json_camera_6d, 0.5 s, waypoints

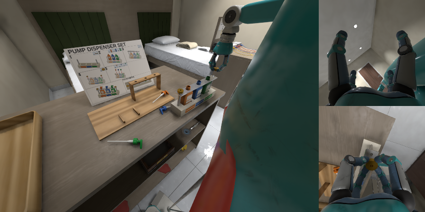R 305 -201 569, 1 75 66, 20 65 -73, 21, tips 0 -17 121, 17 0 122, 0 17 121, -17 0 121. L -185 -164 -240, 81 -35 -47, -3 78 -62, 126, tips 0 73 123, 73 0 123, 0 -73 123, -73 0 123. Base. Head -52 41. Camera 1178, 0 -75 -66
{"right": {"position": [0.305, -0.201, 0.569], "rotation": [0.980, -0.138, 0.146, 0.200, 0.650, -0.733], "gripper": 0.021, "thumb": [0.000, -0.017, 0.121], "index": [0.017, 0.000, 0.122], "middle": [0.000, 0.017, 0.121], "ring": [-0.017, 0.000, 0.121]}, "left": {"position": [-0.185, -0.164, -0.240], "rotation": [-0.580, -0.520, -0.627, -0.026, 0.781, -0.624], "gripper": 0.126, "thumb": [0.000, 0.073, 0.123], "index": [0.073, 0.000, 0.123], "middle": [0.000, -0.073, 0.123], "ring": [-0.073, 0.000, 0.123]}, "base": [0.000, 0.000, 0.000], "head": [-0.902, 0.722]}

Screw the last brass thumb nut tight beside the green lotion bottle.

{"right": {"position": [0.306, -0.194, 0.580], "rotation": [0.978, -0.143, 0.152, 0.209, 0.648, -0.732], "gripper": 0.006, "thumb": [0.000, 0.001, 0.111], "index": [-0.009, -0.001, 0.105], "middle": [0.001, -0.010, 0.103], "ring": [0.010, -0.001, 0.104]}, "left": {"position": [-0.185, -0.164, -0.240], "rotation": [-0.580, -0.520, -0.627, -0.026, 0.781, -0.623], "gripper": 0.126, "thumb": [0.000, 0.073, 0.123], "index": [0.073, 0.000, 0.123], "middle": [0.000, -0.073, 0.123], "ring": [-0.073, 0.000, 0.123]}, "base": [0.000, 0.000, 0.000], "head": [-0.900, 0.721]}
